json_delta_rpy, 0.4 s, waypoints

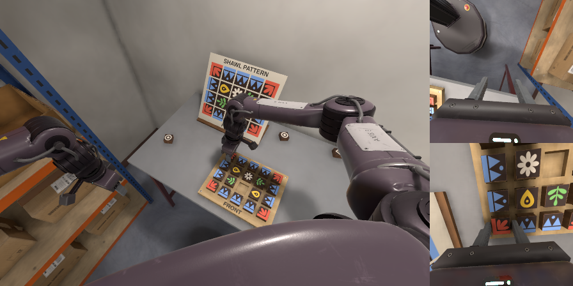R 507 -211 839, -1 -1 -100, -68 73 0, 46. L 435 243 943, 0 0 -100, 59 80 0, 60. Base. Camera 127 -20 1517, 56 -17 -81, -28 -96 0

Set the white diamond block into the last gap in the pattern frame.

{"right": {"position": {"x": -7.9, "y": -33.0, "z": 26.3}, "rotation": {"roll": 0.6, "pitch": -0.7, "yaw": -4.7}, "grip": 0.54}, "left": {"position": {"x": 0.2, "y": 0.2, "z": 0.0}, "rotation": {"roll": 0.1, "pitch": 0.0, "yaw": 0.0}}}
